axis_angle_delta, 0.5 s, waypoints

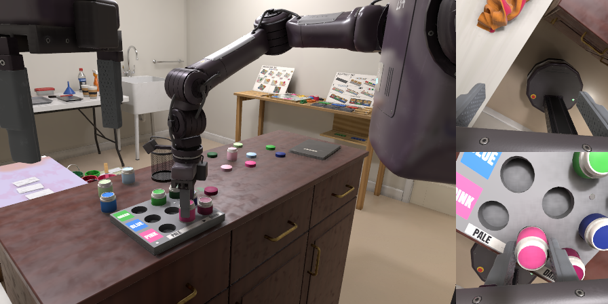R 491 -143 52, 0 1 -100, 17 -99 -1, 37. L 450 245 342, 0 0 -100, 0 -100 0, 110. Base. Camera 229 509 429, 24 -92 -32, -97 -26 3

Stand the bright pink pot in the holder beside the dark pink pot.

right position: 0.0 0.0 -1.2; gripper: 5.2
left position: 0.0 0.0 0.0
base: 0.0 0.0 0.0
